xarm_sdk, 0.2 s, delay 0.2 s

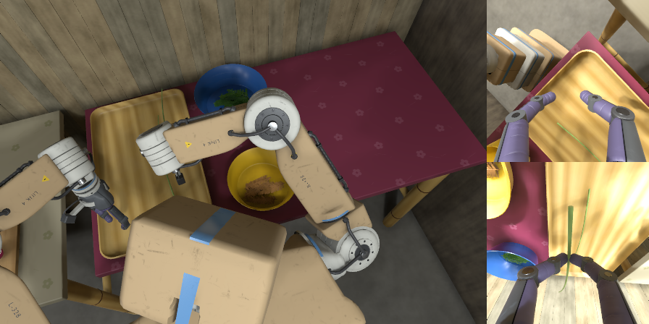R 456 -36 187, 42 -3 -91, 8 100 0, 0, tips 0 -7 146, 0 9 146. L 371 169 141, -24 3 -97, 78 61 -18, 36, tips 0 27 146, 0 -26 147. Base. Camera -44 -48 949, 45 -17 -88, -44 -90 -6
right.set_servo_cartesian([456.0, -36.0, 186.5, 180.0, 24.8, 175.2])
right.set_gripper_position(0)
right.move_thumb(0.0, -7.3, 145.8)
right.move_index(0.0, 9.2, 146.0)
left.set_servo_cartesian([370.9, 169.1, 140.5, -169.7, -9.5, 126.3])
left.set_gripper_position(245)
left.move_thumb(0.0, 26.7, 146.0)
left.move_index(0.0, -26.2, 146.5)
base.move(0.0, 0.0, 0.0)

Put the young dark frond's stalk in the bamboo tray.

right.set_servo_cartesian([456.6, -37.9, 186.2, 179.8, 24.8, 175.1])
right.move_thumb(0.0, -0.5, 142.7)
right.move_index(0.0, -1.0, 141.8)
left.set_servo_cartesian([371.6, 167.4, 140.7, -169.8, -9.6, 126.3])
left.set_gripper_position(248)
left.move_thumb(0.0, 27.3, 146.0)
left.move_index(0.0, -26.5, 146.4)
base.move(-4.2, 10.6, 1.5)
